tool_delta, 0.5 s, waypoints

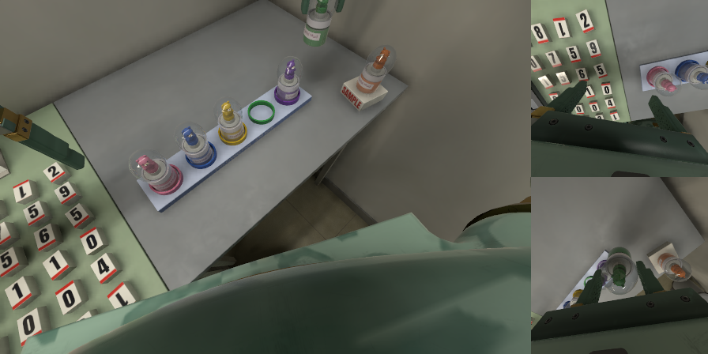R 112 214 463, 0 100 0, 99 0 11, 58. L -316 231 109, 0 100 1, 96 0 29, 110. Base. Camera 1194, 0 92 40, 100 0 0

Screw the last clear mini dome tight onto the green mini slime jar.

R475470461500500390491 L500500500 B500500500
